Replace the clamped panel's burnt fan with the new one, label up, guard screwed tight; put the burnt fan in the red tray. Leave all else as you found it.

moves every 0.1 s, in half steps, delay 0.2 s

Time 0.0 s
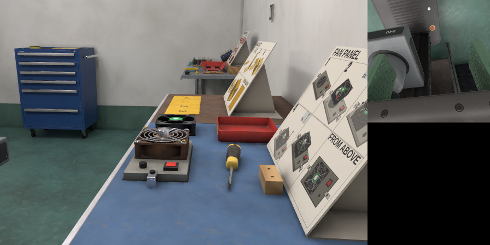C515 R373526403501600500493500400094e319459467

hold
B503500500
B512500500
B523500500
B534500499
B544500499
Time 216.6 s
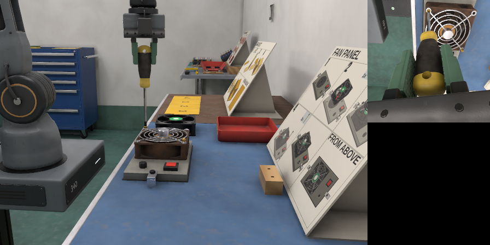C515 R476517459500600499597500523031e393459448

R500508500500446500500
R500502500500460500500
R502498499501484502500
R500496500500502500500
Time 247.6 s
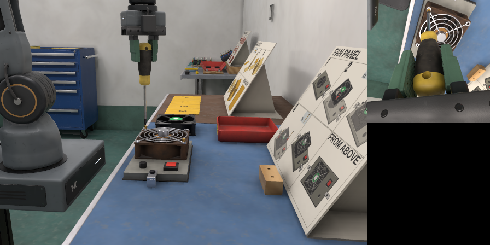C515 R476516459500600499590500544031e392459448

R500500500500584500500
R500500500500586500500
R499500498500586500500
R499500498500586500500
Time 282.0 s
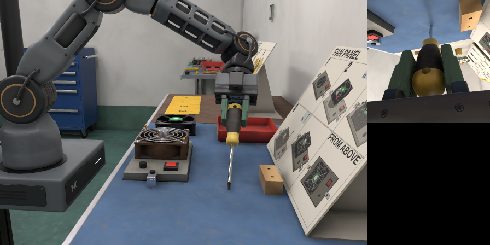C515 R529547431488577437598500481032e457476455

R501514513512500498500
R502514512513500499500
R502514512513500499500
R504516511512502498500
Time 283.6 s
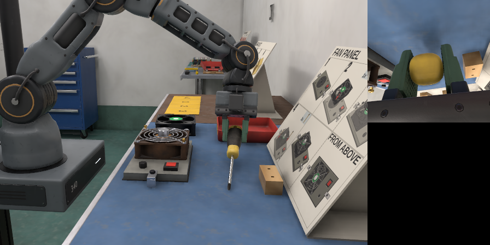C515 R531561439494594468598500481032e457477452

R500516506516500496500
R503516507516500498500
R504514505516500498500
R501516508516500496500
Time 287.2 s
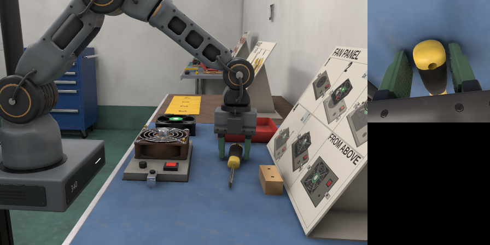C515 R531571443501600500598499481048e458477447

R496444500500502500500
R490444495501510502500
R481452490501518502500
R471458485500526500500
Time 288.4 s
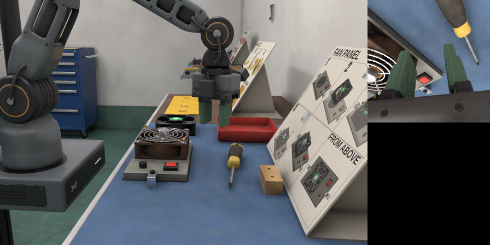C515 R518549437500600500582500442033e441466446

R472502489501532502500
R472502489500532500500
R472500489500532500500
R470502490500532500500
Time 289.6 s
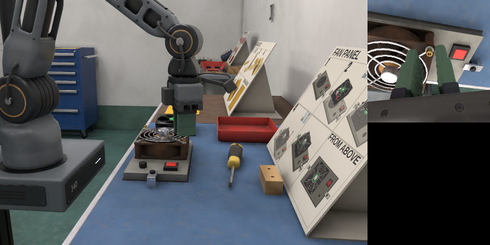C515 R501554430501600500529500404020e429461445

hold
R500500500500500500497
R500502500
R502504499
R502504499
R502504499
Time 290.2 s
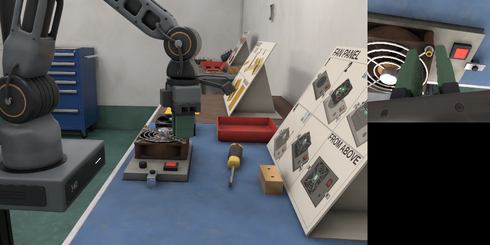C515 R501554430500600500527500404020e429461445

R502506499
R502506499
R502506499
R502506499
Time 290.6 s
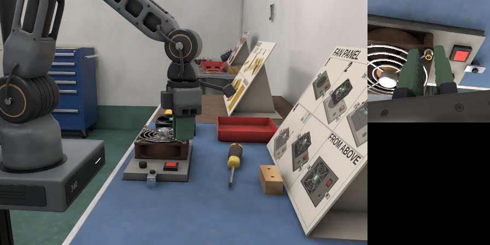C515 R501555430500600500527500404017e430461445

R500506500
R500504500
R499504498
hold
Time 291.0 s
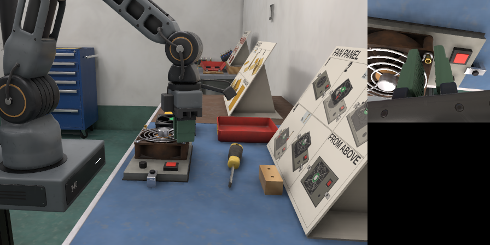C515 R501557430500600500527500404017e431462445

hold
hold
R499500503
hold
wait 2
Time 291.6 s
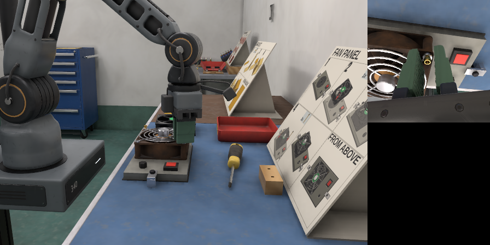C515 R501557430500600500527500404017e431462445

R500500500500500500496
hold
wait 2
R500500500500500500497
hold
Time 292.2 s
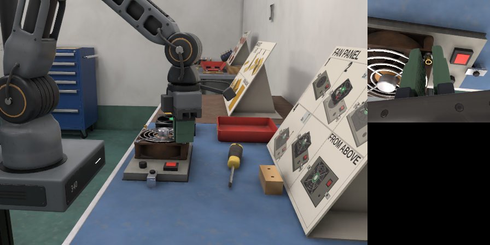C515 R501557430501600500527500404013e431462445

R500500500500500500497
hold
hold
hold
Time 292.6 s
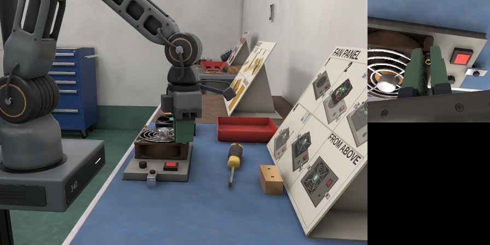C515 R501557430501600500527500404008e431462445

hold
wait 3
R500500500501490502500
R500500500501474502500
R500500500502462499500
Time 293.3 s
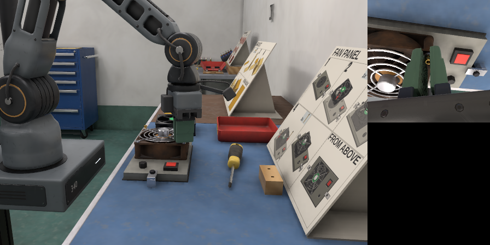C515 R501557430501600500527500404008e431462445

R500500500502458499500
R500500500500458500500
R500500500500458500500
R500500500500458500500
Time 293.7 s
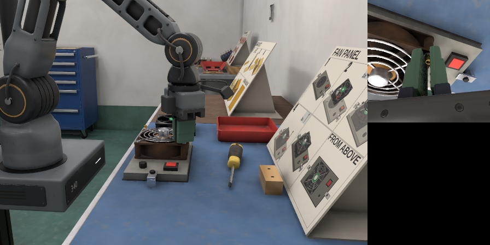C515 R501557430500600501550501413008e431462445

R500500500500460500500
R500500500500460500500
R501500502500458500500
R501500502500458500500
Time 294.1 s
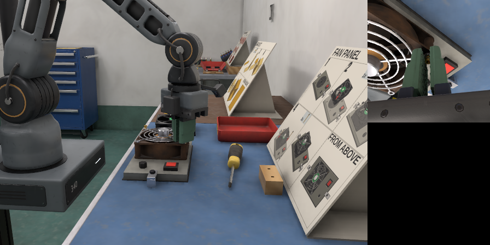C515 R501557430500600501574501433008e431462445

R500500500500460500500
R500500500500460500500
R500500500500462500500
R500500500502476499500
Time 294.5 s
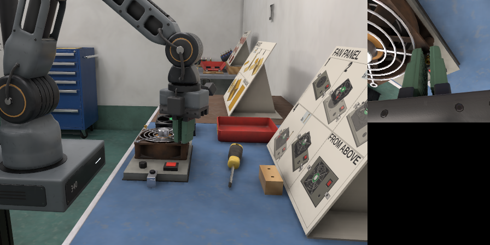C515 R501557431500600501591501458008e431462445

hold
R500500500500500500500
hold
R500500500500494500500
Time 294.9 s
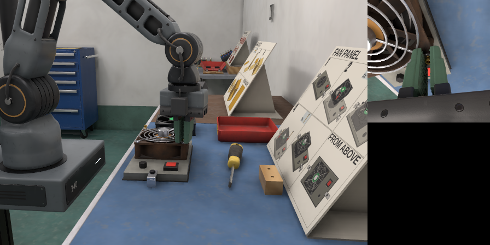C515 R501557431500600501597501476008e431462445

R500498500500460500500
R500498500500426500500
R501498502500410500500
R501498502500408500500
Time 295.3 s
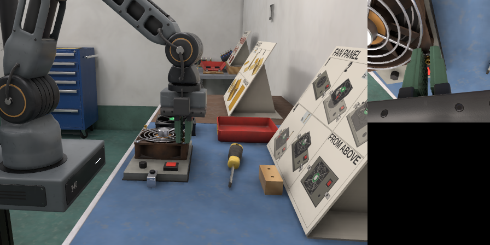C515 R501557431499600501600501496008e431462445

R501498502500406500500
R500498500502412499500
R500498500502446499500
R500500500500480500500
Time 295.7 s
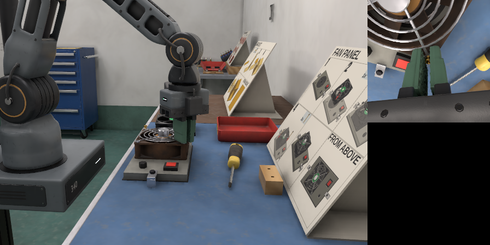C515 R501557431499600500580501560008e431462445

hold
hold
R500496500
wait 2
R500500500500500500507
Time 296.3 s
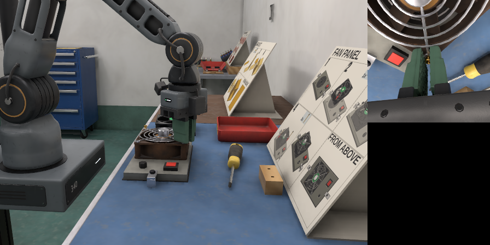C515 R501557431499600501569500572008e431462445

hold
hold
hold
hold
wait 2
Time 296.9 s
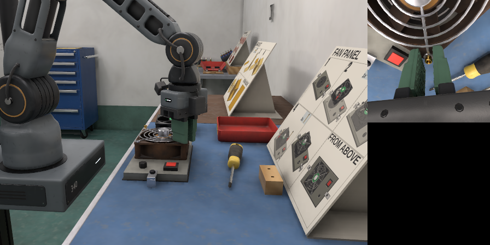C515 R501557431499600501569500572015e431462445

hold
R500500500500526500500
R498500501500574500500
R498500501500608500500
R500500500500620500500
R502500499498622501500
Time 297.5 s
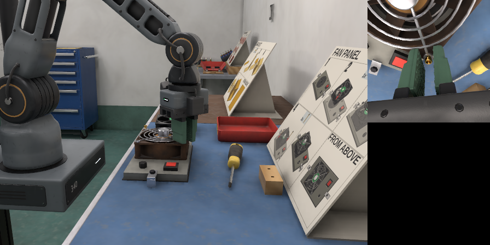C515 R501557431499600501585500553015e431462445

R500500500498622501500
R500500500500620500500
R500500500500620500500
R500500500500620500500
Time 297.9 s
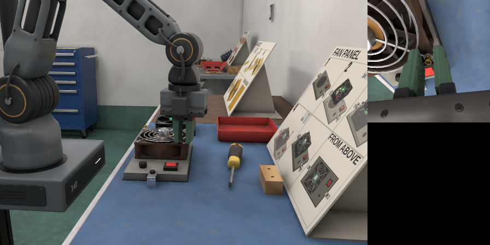C515 R501557431500600500594500466015e431462445

R501500502500620500500
R500500500500620500500
R500500500500622500500
R500500500500620500500
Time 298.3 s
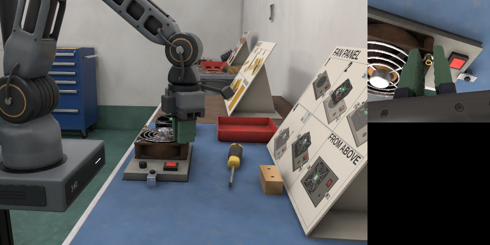C515 R501557430500600500533500406015e431462445

R500498500500622500500
R500500500500594500500
R500500500500546500500
hold
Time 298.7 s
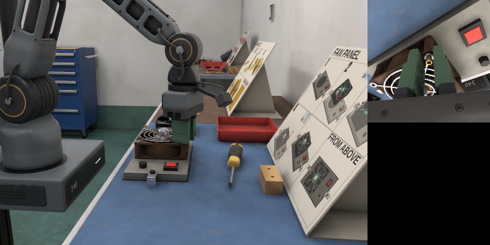C515 R501557430501600500446500416015e431462445

hold
hold
hold
R499500498500500500496
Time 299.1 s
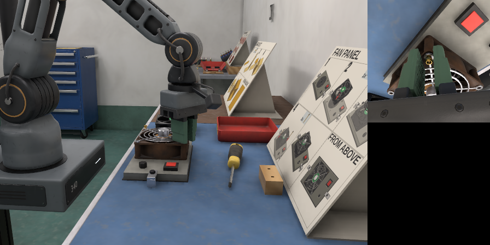C515 R501557430500600500431500428015e431462445

hold
R500500500
hold
R500500500500500500497
hold
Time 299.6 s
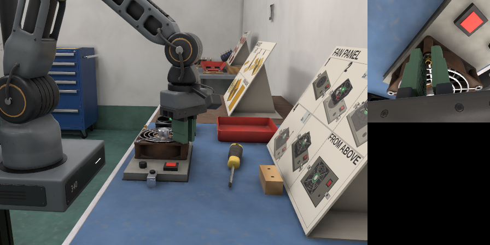C515 R501557430500600500431500428011e431462445

hold
hold
R500500500500500500497
hold
hold
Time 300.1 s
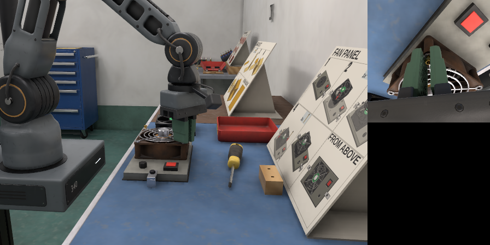C515 R501557430500600500431500428008e431462445

hold
R500500500500474500500
R500500500500430500500
R500500500500400500500
R500500500500390500500
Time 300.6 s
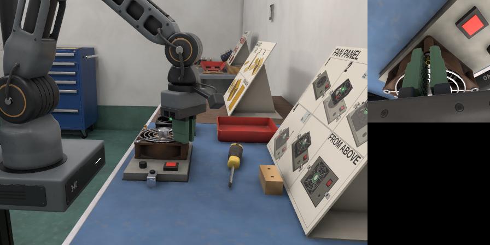C515 R501557430501600500442500419008e431462445

R500500500500386500500
R500500500500386500500
R500500500500388500500
R500500500500386500500
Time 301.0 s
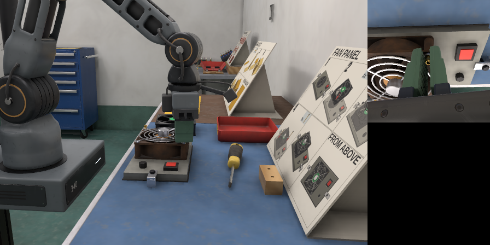C515 R501557430501600500519500402008e431462445

R500500500500388500500
R500500500500388500500
R500500500500386500500
R500500500500388500500
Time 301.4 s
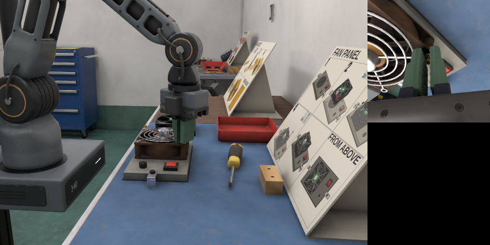C515 R501557431500600501586500449008e431462445

R500500500500386500500
R500498500500386500500
R500498500500386500500
R500500500500414500500
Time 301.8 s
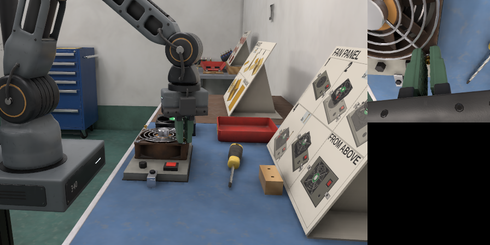C515 R501557431499600501595500530008e431462445

R500500500500458500500
hold
hold
hold
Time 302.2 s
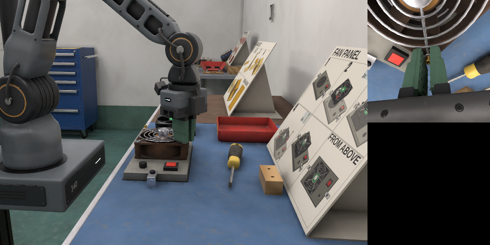C515 R501557431499600500569501572008e431462445

R500498500500500500500
R501496502
hold
hold
hold
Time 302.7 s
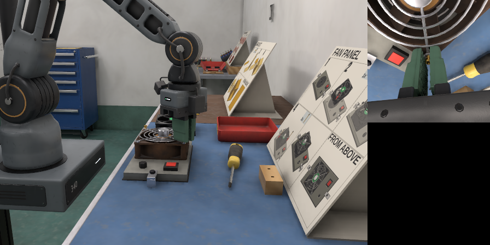C515 R501556431499600500569501572008e431462445

hold
hold
R499498498
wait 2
R500498500
hold
R500498500
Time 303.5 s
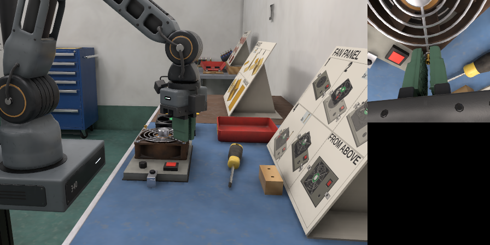C515 R501556431499600500569501572008e430462445

R500498500
hold
hold
hold
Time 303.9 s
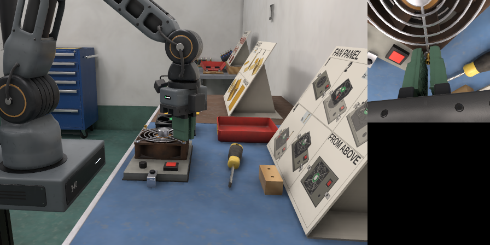C515 R501556431499600500569501572008e430462445

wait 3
R500498500
R502494499
R502490499
R500490500
R500488500
R500488500
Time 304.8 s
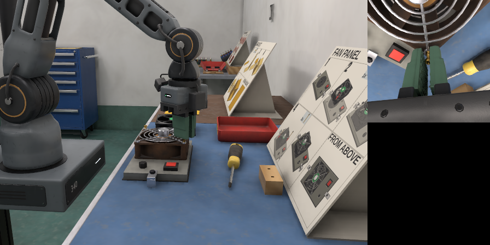C515 R501555431499600500569500572008e430461445

R500488500
R500488500
R500488500
R500488500
